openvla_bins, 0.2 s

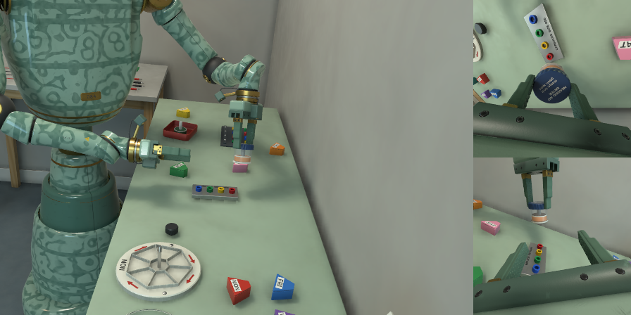R -139 -5 1275, 99 11 8, 9 -15 -98, 85. L 19 -37 1324, -9 99 7, 52 -1 85, 58. Base. Camera 688, 11 -89 -44

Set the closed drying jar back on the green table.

128 128 128 128 128 128 198 162 126 142 153 113 127 113 128 128 128
